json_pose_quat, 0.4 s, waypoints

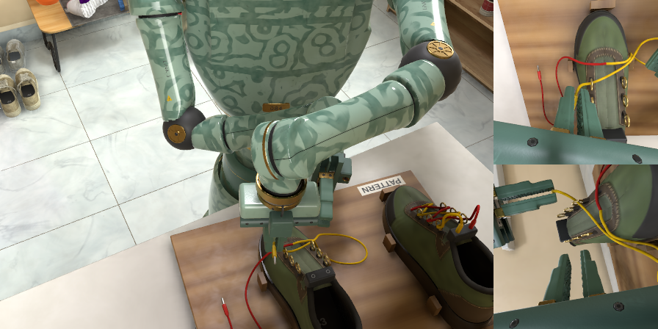R 495 57 145, 99 -11 -13, -14 -3 -99, 14. L 555 -33 163, 2 -2 -100, -2 100 -3, 6. Base. Camera 1004 -91 862, -66 2 -75, 3 100 1
{"right": {"position": [0.495, 0.057, 0.145], "rotation": [0.429, -0.515, 0.549, -0.499], "gripper": 0.014}, "left": {"position": [0.555, -0.033, 0.163], "rotation": [0.012, -0.012, 1.000, -0.012], "gripper": 0.006}, "base": [0.000, 0.000, 0.000]}

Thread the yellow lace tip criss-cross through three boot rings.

{"right": {"position": [0.525, 0.072, 0.134], "rotation": [0.381, -0.452, 0.585, -0.555]}, "left": {"position": [0.550, -0.025, 0.166], "rotation": [0.019, -0.275, 0.959, -0.068], "gripper": 0.000}}
